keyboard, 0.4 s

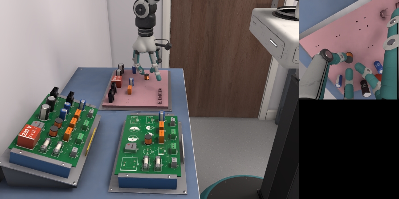R -18 473 1043, 0 100 0, -99 0 -13, 26, tips 0 -21 146, 109 -35 133, 12 17 146, -12 17 146, -113 -37 129. Base. Camera 516, -1 51 86, 100 1 0

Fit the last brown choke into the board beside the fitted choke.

> f6 e1
